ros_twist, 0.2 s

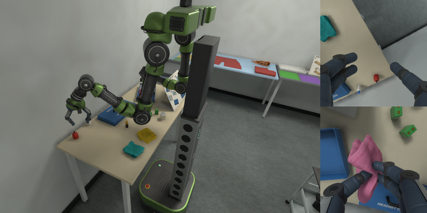R 421 -289 198, -1 0 -100, -41 91 0, 0, tips 0 -9 144, 12 6 146, -12 6 146. L 412 465 373, 0 0 -100, 58 82 0, 55, tips 0 37 146, 12 -36 147, -12 -35 147. Base. Camera -286 983 1014, 33 -76 -56, -90 -43 6

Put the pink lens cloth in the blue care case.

right_twist: {linear: {x: 0.000, y: -0.003, z: -0.001}, angular: {x: 0.01, y: 0.01, z: 0.00}}
right_gripper: {position: 0.000}
right_thumb: {thumb_x: 0.000, thumb_y: 0.000, thumb_z: 0.000}
right_index: {index_x: 0.000, index_y: 0.000, index_z: 0.000}
right_middle: {middle_x: 0.000, middle_y: 0.000, middle_z: 0.000}
left_twist: {linear: {x: 0.000, y: -0.004, z: 0.002}, angular: {x: 0.01, y: 0.00, z: 0.00}}
left_gripper: {position: 0.056}
left_thumb: {thumb_x: 0.000, thumb_y: 0.000, thumb_z: 0.000}
left_index: {index_x: 0.000, index_y: 0.000, index_z: 0.000}
left_middle: {middle_x: 0.000, middle_y: 0.000, middle_z: 0.000}
cmd_vel: {linear: {x: 0.081, y: -0.149}, angular: {z: 0.00}}
